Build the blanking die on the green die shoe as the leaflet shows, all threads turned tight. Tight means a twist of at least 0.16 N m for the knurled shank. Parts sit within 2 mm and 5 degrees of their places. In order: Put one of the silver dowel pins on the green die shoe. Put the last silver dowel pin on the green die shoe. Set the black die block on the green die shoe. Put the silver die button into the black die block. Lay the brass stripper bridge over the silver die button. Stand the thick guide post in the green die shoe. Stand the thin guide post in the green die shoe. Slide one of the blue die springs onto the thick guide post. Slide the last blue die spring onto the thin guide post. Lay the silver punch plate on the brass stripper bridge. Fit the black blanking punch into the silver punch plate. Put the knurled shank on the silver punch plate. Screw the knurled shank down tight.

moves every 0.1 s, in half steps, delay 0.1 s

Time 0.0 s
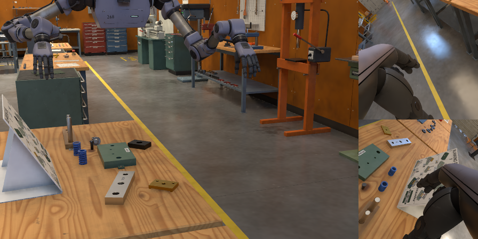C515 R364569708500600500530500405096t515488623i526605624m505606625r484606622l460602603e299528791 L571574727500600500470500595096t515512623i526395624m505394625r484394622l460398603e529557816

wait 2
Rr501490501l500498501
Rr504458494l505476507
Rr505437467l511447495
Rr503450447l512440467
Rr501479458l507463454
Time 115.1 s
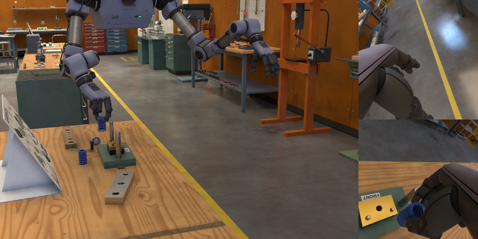C515 R431600649501600501585500447025t515526624i522566625m505566625r488543556l472540551e387564734 L593574736500600500452500588096t515512623i526395624m505394625r484394622l460398603e535557814

R561470460
R552494468500500500500
R530518481
R512526491
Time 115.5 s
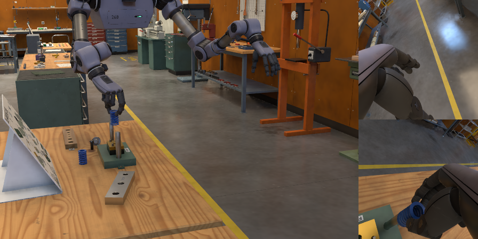C515 R444596641501600501584500446025t515526624i522566625m505566625r488543556l472540551e398559728 L593574736500600500452500588096t515512623i526395624m505394625r484394622l460398603e535557814

R501520498
R500508500
hold
hold
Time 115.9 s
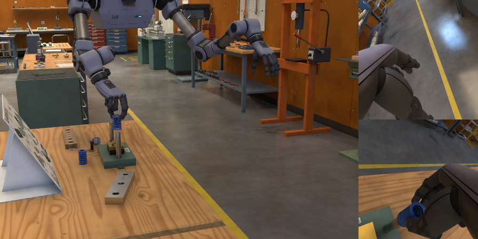C515 R444599641501600501584500446025t515526624i522566625m505566625r488543556l472540551e399559728 L593574736500600500452500588096t515512623i526395624m505394625r484394622l460398603e535557814

hold
hold
R499504502
R497508501
R497510501
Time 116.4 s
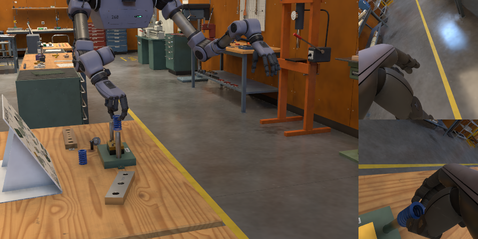C515 R444600641501600501584500446025t515526624i522566625m505566625r488543556l472540551e399559728 L593574736500600500452500588096t515512623i526395624m505394625r484394622l460398603e535557814

R500510500
R500510500
R500510500
R500512500
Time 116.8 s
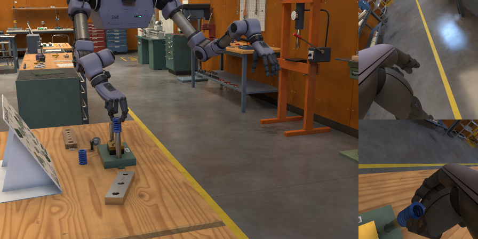C515 R444602641501600501584500446025t515526624i522566625m505566625r488543556l472540551e399559728 L593574736500600500452500588096t515512623i526395624m505394625r484394622l460398603e535557814

R500518500
R500532500
R500544500
R500552500
